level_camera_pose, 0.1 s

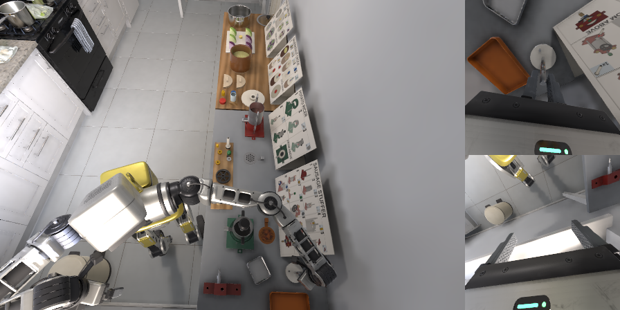R -381 781 -48, 1 100 0, 99 -1 -17, 110. L 336 1015 -12, 0 100 -1, 72 1 70, 19. Base. Camera 1161, 3 88 48, 100 -3 0
R405695238501600500599499483110 L584754247500600499572501570019 B500500500

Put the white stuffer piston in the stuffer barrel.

L584754247500600499572501570000
